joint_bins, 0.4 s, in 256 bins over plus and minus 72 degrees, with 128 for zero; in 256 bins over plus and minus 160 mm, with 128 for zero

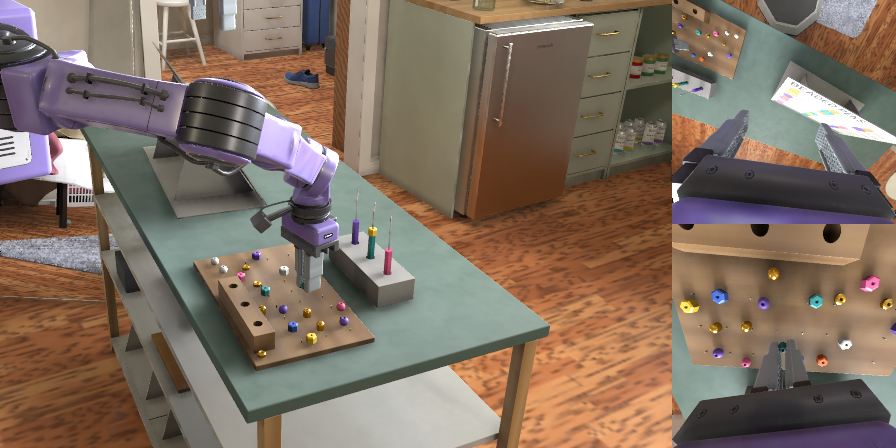R joints 97 66 55 102 -75 -71 56, 493 -353 42, 0 0 -100, 0 100 0, 11. L joints 148 -1 36 73 9 -95 63, 562 43 402, 0 0 -100, 0 100 0, 94. Torso joints 802. Base. Camera -214 -1242 721, 58 68 -45, 77 -64 4

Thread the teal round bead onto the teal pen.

137 121 135 116 147 112 135 23 128 128 128 128 128 128 128 255 128 128 128 128
